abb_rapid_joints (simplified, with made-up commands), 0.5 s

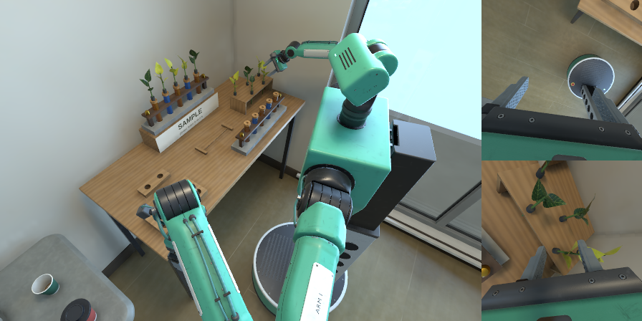R joints 77 104 -88 96 90 -37 -67, 491 -741 1086, 66 -12 -74, 62 -46 63, 54. L joints 6 92 19 128 107 -108 41, 365 432 1222, 0 0 -100, 0 -100 0, 110. Torso joints 731. Base. Camera 157 639 1852, 23 -62 -75, -94 -35 0
T_ROB_R: MoveAbsJ [77.2,104.0,-88.0,95.9,89.7,-36.9,-66.5], v10, fine, tool0;
T_ROB_R: g_MoveTo 54.2;
T_ROB_L: MoveAbsJ [5.6,91.7,19.0,128.4,107.3,-107.9,41.4], v10, fine, tool0;
T_ROB_L: g_MoveTo 110.0;
Set_torso [730.8];
Set_base [0.0,0.0,0.0];

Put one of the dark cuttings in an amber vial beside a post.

T_ROB_R: MoveAbsJ [79.3,102.2,-86.4,89.0,114.5,-49.1,-60.4], v60, fine, tool0;
Set_base [-0.2,-0.2,0.0];
